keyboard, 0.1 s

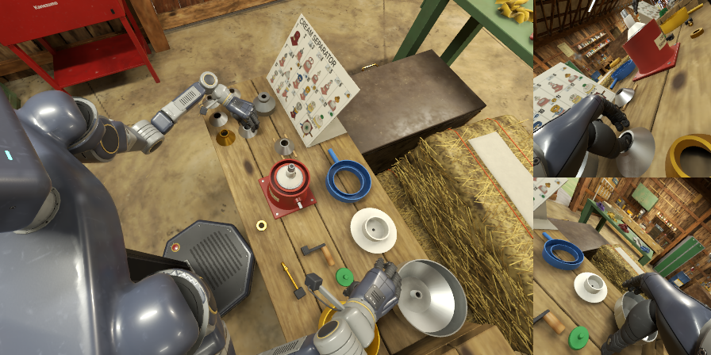R 237 648 8, 20 97 15, 77 -25 59, 96, tips 15 -12 123, 21 106 124, 4 106 125, -13 107 122, -28 104 102. L -74 836 588, 33 93 -17, -82 38 43, 12, tips 15 -34 124, 23 -62 126, 7 -61 125, -10 -40 66, -21 -39 59. Base. Camera 864, -1 92 40, 100 1 0

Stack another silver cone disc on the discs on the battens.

L> thumb 0 -2 0 index 0 3 0 middle 0 2 0
